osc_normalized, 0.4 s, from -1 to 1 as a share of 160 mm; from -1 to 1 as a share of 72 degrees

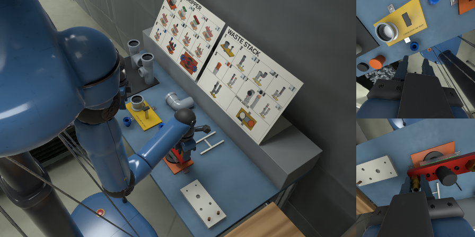R 397 -177 110, 0 0 -100, 27 96 0, 26. L 368 173 161, 0 0 -100, -71 -71 0, 39. Base. Camera -120 -689 1204, 44 47 -77, 72 -69 0

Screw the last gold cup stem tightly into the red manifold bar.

[-0.001, -0.002, -0.001, 0.000, 0.000, -0.709, 1.00, 0.000, 0.000, 0.000, 0.000, 0.000, 0.000, 0.18, 0.000, 0.000, 0.000]
